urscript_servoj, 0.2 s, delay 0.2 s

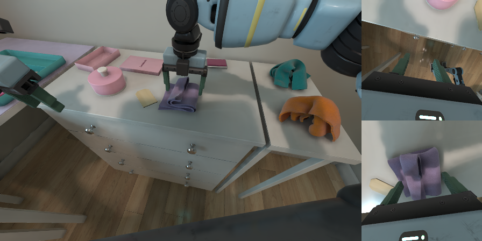R joints 143 17 -101 79 107 -87 78, 585 -70 863, 0 1 -100, -32 -95 -1, 100. L joints 137 59 -80 113 -83 98 -145, 505 285 918, 17 -5 -99, -34 -94 -1, 60. Torso joints 255. Base. Head -8 52. Camera 234 -10 1147, 61 -9 -79, -14 -99 0
servoj([2.4888, 0.3014, -1.7660, 1.3740, 1.8661, -1.5140, 1.3657]) # right
rq_move(22) # right
servoj([2.3956, 1.0277, -1.3947, 1.9643, -1.4537, 1.7113, -2.5318]) # left
rq_move(116) # left
set_torso([0.255])
set_base([0.000, 0.000, 0.0000])
set_head([-0.1389, 0.9095])

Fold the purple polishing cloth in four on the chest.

servoj([2.4772, 0.2617, -1.7618, 1.3289, 1.8627, -1.5160, 1.3620]) # right
set_base([0.000, 0.000, 0.0004])
